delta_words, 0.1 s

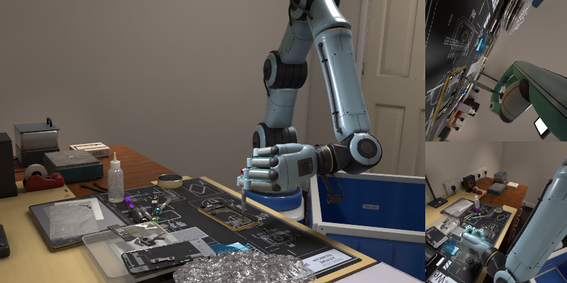R 62 251 821, -89 16 43, -44 -2 -90, 0, tips 22 45 128, 22 66 130, 8 53 75, -12 51 66, -26 49 60. Camera 361, 0 21 98, 100 -2 0

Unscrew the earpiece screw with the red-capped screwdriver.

R down 2t501504498i500496498m500499501r500500500l501499501
